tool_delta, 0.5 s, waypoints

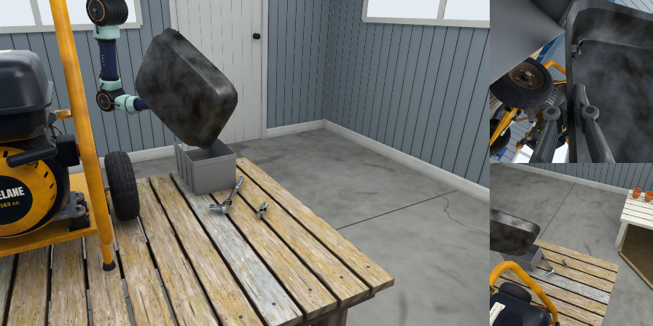R -245 371 1141, 24 12 -96, 64 -77 7, 6. Base. Camera 563, -1 41 91, 100 1 0

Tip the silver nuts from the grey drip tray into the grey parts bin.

R505507494490491486494 B500500500
